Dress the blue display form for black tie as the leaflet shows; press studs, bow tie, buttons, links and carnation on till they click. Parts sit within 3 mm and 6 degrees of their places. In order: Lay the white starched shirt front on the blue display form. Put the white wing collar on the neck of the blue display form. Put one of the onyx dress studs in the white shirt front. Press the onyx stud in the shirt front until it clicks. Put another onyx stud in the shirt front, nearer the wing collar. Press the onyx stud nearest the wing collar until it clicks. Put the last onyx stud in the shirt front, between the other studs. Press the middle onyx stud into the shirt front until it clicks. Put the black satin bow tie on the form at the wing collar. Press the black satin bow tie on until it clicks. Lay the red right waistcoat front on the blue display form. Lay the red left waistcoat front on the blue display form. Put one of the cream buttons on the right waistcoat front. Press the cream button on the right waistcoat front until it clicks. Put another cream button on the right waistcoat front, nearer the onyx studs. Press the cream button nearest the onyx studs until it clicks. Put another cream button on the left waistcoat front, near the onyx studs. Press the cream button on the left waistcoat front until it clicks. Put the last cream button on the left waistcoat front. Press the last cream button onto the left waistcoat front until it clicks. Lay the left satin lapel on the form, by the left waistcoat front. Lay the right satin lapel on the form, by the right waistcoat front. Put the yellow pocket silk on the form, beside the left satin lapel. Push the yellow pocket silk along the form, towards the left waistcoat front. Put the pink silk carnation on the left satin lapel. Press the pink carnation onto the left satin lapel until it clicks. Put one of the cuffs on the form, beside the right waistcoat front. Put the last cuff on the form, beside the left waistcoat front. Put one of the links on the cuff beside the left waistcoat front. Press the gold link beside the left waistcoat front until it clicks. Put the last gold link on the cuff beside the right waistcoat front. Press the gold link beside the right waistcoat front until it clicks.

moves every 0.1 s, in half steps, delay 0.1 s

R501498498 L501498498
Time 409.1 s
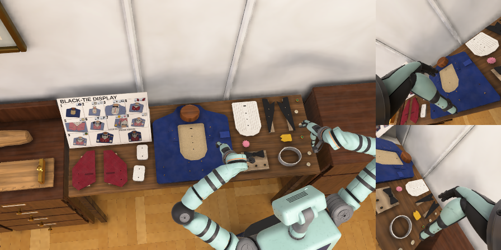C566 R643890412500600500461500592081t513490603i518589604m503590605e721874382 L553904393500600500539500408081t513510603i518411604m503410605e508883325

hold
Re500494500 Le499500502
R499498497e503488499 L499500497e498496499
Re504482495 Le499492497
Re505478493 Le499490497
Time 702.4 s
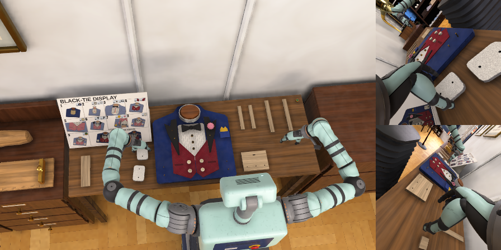C566 R637940423500600499401500510041t513503604i512576605m506536563e692904359 L457966420502600501400502493047t513502604i513420606m506464562e435904351

hold
L500506500
L500514502
L500518500
L500516498
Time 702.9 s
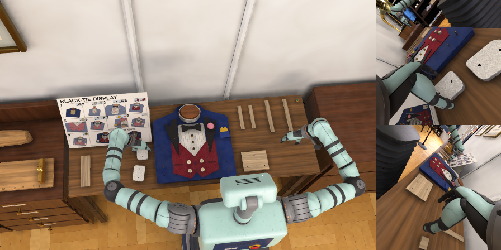C566 R637940423500600499401500510041t513503604i512576605m506536563e692904359 L457968420502600500400502493047t513502604i513420606m506464562e436905352

L502512498
L500506498
L500502498
L500500498
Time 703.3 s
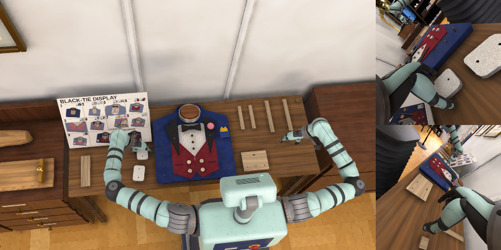C566 R637940423500600499401500510041t513503604i512576605m506536563e692904359 L457971421502600500400502493047t513502604i513420606m506464562e437907352

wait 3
Lt500495500i500504500
hold
Lt500495500i500504500
Lt500495500i500504500
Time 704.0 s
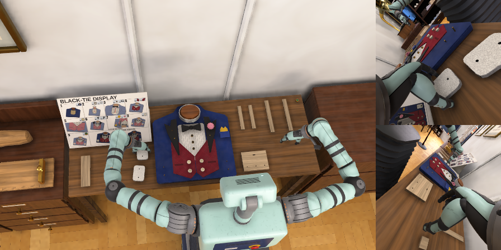C566 R637940423500600499401500510041t513503604i512576605m506536563e692904359 L457971421502600501400502493044t513500604i513422606m506464562e437907352

Lt500495500i500504500
Li500504500
Lt500496500i500504500
Lt500499500i500501500
Lt500496500i500505500m500500499
Lt500493500i500508500m500500497
hold
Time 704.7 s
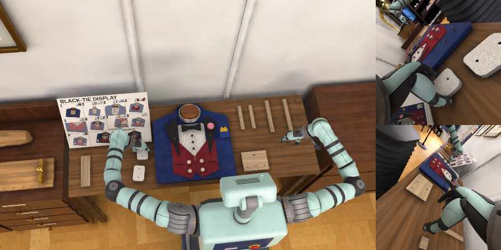C566 R637940423500600499401500510041t513503604i512576605m506536563e692904359 L457971421502600501400502493035t513493604i513428606m506464562e437907352

Lt501491500i501508500m500500497
L500492498m500500497
L500480498
L507468493m500500497
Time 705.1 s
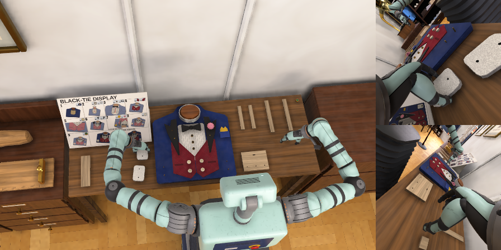C566 R637940423500600499401500510041t513503604i512576605m506536563e692904359 L457970421502600501400502493034t513493605i513428606m506463558e437907352

L516462484
L525456473e483466476
L537450464498498500500m500500498
L545456457
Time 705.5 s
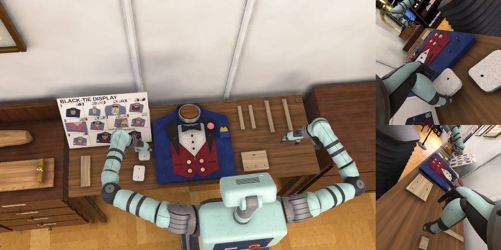C566 R637940423500600499401500510041t513503604i512576605m506536563e692904359 L461962417501600501400501493034t513493605i513428606m506463556e434901348

L552470450500498498500
L557482446500498498500m500499498
L555492448
L550500454498498498500
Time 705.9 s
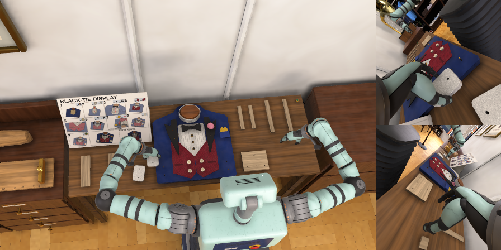C566 R637940423500600499401500510041t513503604i512576605m506536563e692904359 L473957406501600501400501491034t513492605i513428606m506463553e430894340

L543506459
L537508464
L530508469
L525508475
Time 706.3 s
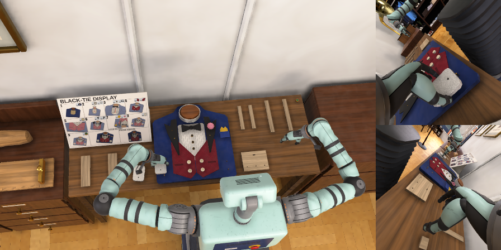C566 R637940423500600499401500510041t513503604i512576605m506536563e692904359 L482958398501600500401501490035t513492605i513428606m506462553e429892336

L519506480500498498500
L512502487
L507498493500500500500
L502498496
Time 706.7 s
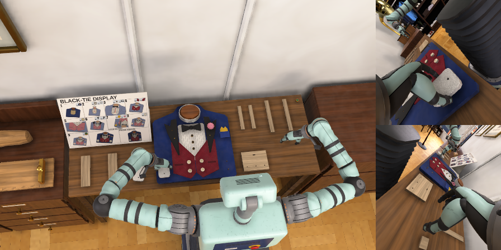C566 R637940423500600499401500510041t513503604i512576605m506536563e692904359 L485960394502600500401502489035t513492605i513428606m506462553e429892334

hold
hold
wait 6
L500504498502500502500
L500510498
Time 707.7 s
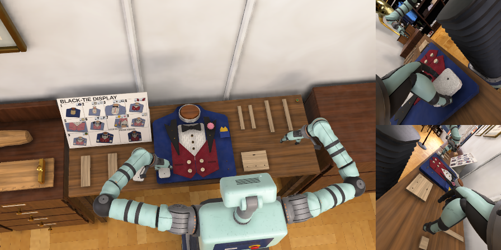C566 R637940423500600499401500510041t513503604i512576605m506536563e692904359 L486960394502600500401502489035t513492605i513428606m506462553e429892334

L498510498
L498510498
L500510498
L500508498
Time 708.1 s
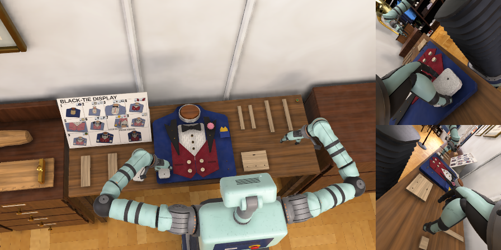C566 R637940423500600499401500510041t513503604i512576605m506536563e692904359 L485963394501600501401501489035t513492605i513428606m506462553e429894334

L500506498
L500506498
L500506498
L500504498
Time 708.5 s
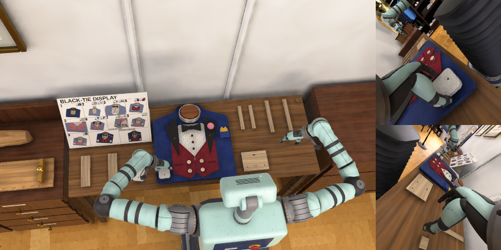C566 R637940423500600499401500510041t513503604i512576605m506536563e692904359 L485965394501600501401501489035t513492605i513428606m506462553e429895335

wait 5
L500498498t500496500i500504500
Lt500501500i500501500
Li500499500
Lt500502500i500498500
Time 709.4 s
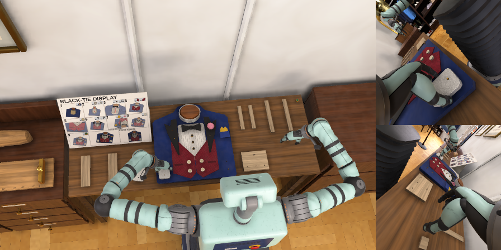C566 R637940423500600499401500510041t513503604i512576605m506536563e692904359 L485966394501600501401501489036t513494605i513428606m506462553e429896335

Lt500502500i500497500
Lt500503500i500497500
Lt500506500i500495500m500501504
Li500495500m500501506
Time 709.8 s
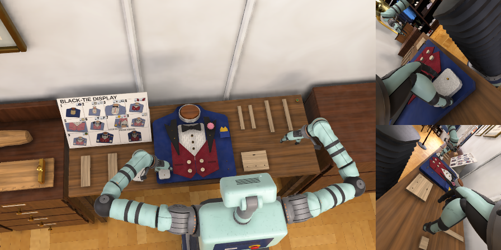C566 R637940423500600499401500510041t513503604i512576605m506536563e692904359 L485966394501600501401501489040t513496605i513425606m506462553e429896335

Lt500504500m500502506
Lm500500505
L500490498m500500504
L498476498
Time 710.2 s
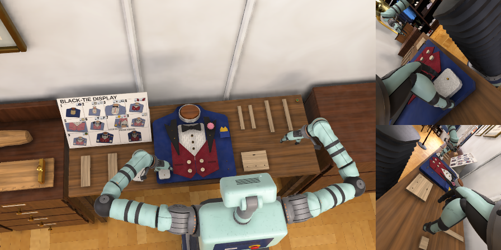C566 R637940423500600499401500510041t513503604i512576605m506536563e692904359 L485966394501600501401501489046t513501605i513420606m506464559e429896335

L488468497
L468466496500504500500
L450470496500508500500
L434474494500510500500
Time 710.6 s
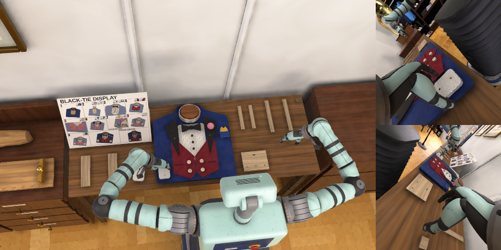C566 R637940423500600499401500510041t513503604i512576605m506536563e692904359 L481959394501600501400501491047t513501605i513420606m506464562e429892333

L428482493500510500500
L428496493498510500500
L436508494498510500500e500498500
L448520496500508500500
